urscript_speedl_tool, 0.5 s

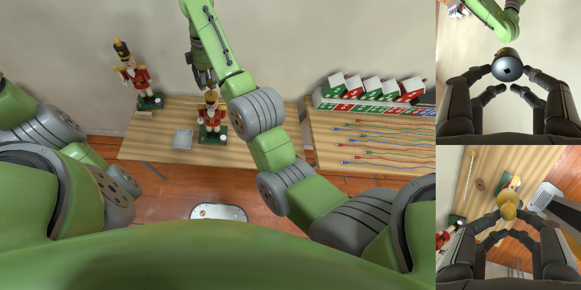R -49 457 471, 0 100 -2, 44 -2 -90, 20, tips 19 -17 147, 18 19 147, -18 7 143, -18 -7 143. L -199 58 355, 67 30 68, -74 20 64, 51, tips 18 32 147, 18 -36 147, -18 -11 142, -18 11 142. Base. Camera 888, 0 90 43, 100 0 0

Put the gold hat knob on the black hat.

speedl(in_tool([0.000, -0.003, 0.008, -0.01, -0.01, 0.12]), a=5) # right
rq_move(255) # right
set_thumb([0.000, -0.002, 0.002]) # right
set_index([0.002, 0.006, 0.004]) # right
set_middle([0.000, 0.003, 0.004]) # right
set_ring([0.000, -0.003, 0.004]) # right
speedl(in_tool([0.000, 0.000, 0.000, 0.00, 0.00, 0.00]), a=5) # left
rq_move(180) # left
set_thumb([0.000, 0.000, 0.000]) # left
set_index([0.000, 0.000, 0.000]) # left
set_middle([0.000, 0.000, 0.000]) # left
set_ring([0.000, 0.000, 0.000]) # left
set_base([0.000, 0.000, 0.000])
